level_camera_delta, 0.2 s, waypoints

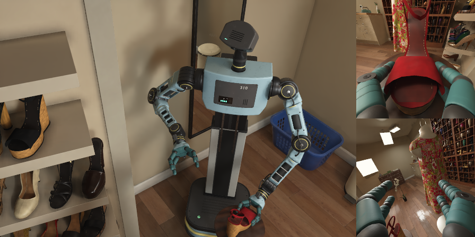R 37 1170 1007, 15 0 -99, -93 33 -14, 90, tips 18 -53 131, 19 53 131, -19 54 131, -19 -54 131. L 354 1546 992, -65 28 -71, -74 0 68, 74, tips 19 44 131, 19 -47 131, -19 -45 131, -19 43 131. Camera 2304, 1 66 75, 100 -1 0

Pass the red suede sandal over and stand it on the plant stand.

R500500500500500500501t500499500i500500500m500500500r500500500 L501499501501500500485t500469494i500546490m500544490r500458490
